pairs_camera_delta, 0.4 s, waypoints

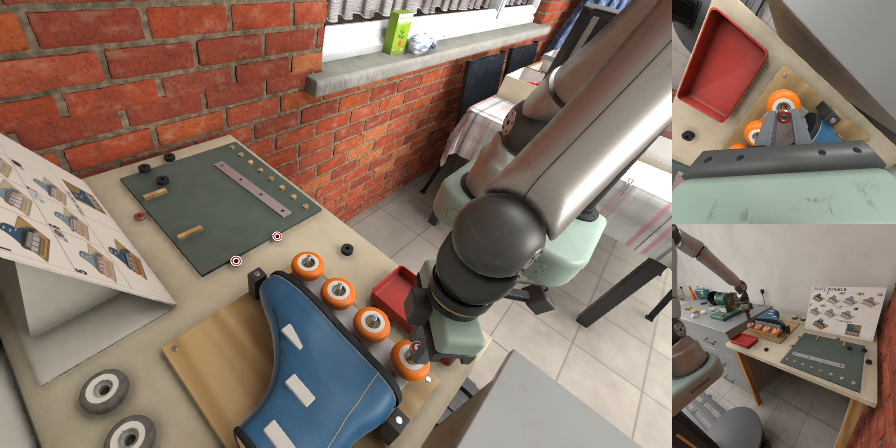R 117 169 456, -14 71 69, -2 69 -72, 20. Base. Camera 526, 14 -71 -69

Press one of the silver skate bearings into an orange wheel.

position x=-1 y=+6 z=+6 rotation rx=+1.6 ry=-8.3 rz=-7.9 grip=-20 | base forward=+0 left=+1 turn_left=+0.0
